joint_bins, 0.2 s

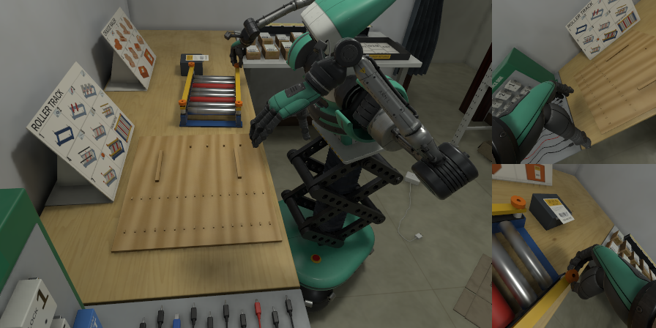R joints 55 142 -56 135 75 -62 98, 287 -562 104, 0 -1 -100, 18 -98 1, 17, tips 3 32 122, 25 61 124, 7 66 125, -10 43 56, -22 41 51. L joints 129 88 -68 118 99 -96 23, 419 343 302, 0 1 -100, -99 17 0, 96, tips 15 12 123, 21 -106 124, 4 -106 125, -13 -107 122, -28 -104 102. Torso joints 149. Base. Camera 675 917 710, -23 -75 -62, -96 27 4

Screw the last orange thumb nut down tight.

138 135 117 132 122 148 103 7 131 129 127 127 129 129 129 127 127 128 128 128 128 128 128 128 128 128 128 128 128 128 255 128 128 128 128 128 128 128 128 128 128 128 128 128 128 128 128 128 128 128
